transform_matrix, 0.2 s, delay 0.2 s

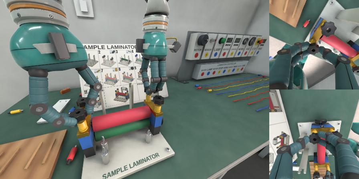R 464 -47 147, -2 2 -100, -94 -34 1, 20, tips 0 -19 145, 12 17 146, -12 18 146. L 346 113 143, -10 -11 -99, 75 -66 0, 20, tips 0 19 145, 12 -19 146, -12 -17 146. Base. Head 0 26. Camera 200 0 266, 90 0 -44, 0 -100 0
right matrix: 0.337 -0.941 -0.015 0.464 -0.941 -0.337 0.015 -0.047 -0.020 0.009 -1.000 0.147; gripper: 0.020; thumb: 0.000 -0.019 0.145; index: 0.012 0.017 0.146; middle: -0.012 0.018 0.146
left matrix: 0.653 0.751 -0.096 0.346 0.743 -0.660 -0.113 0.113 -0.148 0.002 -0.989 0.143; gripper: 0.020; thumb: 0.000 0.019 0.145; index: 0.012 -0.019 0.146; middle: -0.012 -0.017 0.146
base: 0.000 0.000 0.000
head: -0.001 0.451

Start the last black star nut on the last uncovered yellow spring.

right matrix: 0.141 -0.990 -0.012 0.464 -0.990 -0.141 0.018 -0.048 -0.020 0.009 -1.000 0.147; gripper: 0.005; thumb: 0.000 -0.002 0.138; index: 0.012 0.004 0.141; middle: -0.012 0.004 0.141
left matrix: 0.652 0.752 -0.097 0.346 0.743 -0.660 -0.113 0.113 -0.149 0.002 -0.989 0.143; gripper: 0.006; thumb: 0.000 0.017 0.145; index: 0.012 -0.017 0.145; middle: -0.012 -0.017 0.145
head: -0.002 0.451
